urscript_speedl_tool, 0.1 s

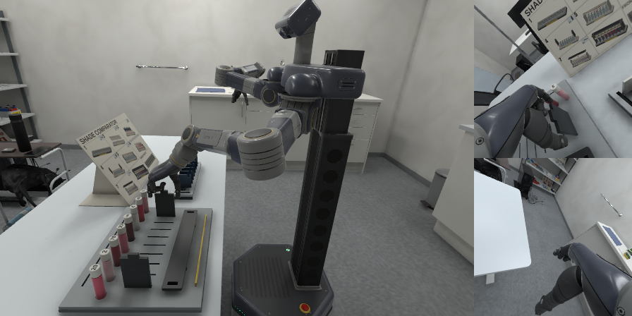R 30 284 1627, 0 100 0, -78 0 63, 96, tips 15 -12 123, 21 106 124, 4 106 125, -13 107 122, -28 104 102. L -230 444 731, 0 100 0, 100 0 3, 52, tips 15 -1 125, 15 -93 126, 6 -44 74, -10 -40 66, -22 -39 60. Base. Camera 550, 1 38 92, 100 -4 0

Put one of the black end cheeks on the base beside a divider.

speedl(in_tool([0.000, 0.000, 0.000, 0.00, 0.00, 0.00]), a=5) # right
rq_move(0) # right
set_thumb([0.000, 0.000, 0.000]) # right
set_index([0.000, 0.000, 0.000]) # right
set_middle([0.000, 0.000, 0.000]) # right
set_ring([0.000, 0.000, 0.000]) # right
set_little([0.000, 0.000, 0.000]) # right
speedl(in_tool([0.000, 0.000, 0.000, 0.00, 0.00, 0.00]), a=5) # left
rq_move(124) # left
set_thumb([0.000, -0.036, 0.001]) # left
set_index([0.000, 0.032, 0.000]) # left
set_middle([0.000, 0.000, 0.000]) # left
set_ring([0.000, 0.000, 0.000]) # left
set_little([0.000, 0.000, 0.000]) # left
set_base([0.000, 0.000, 0.00])
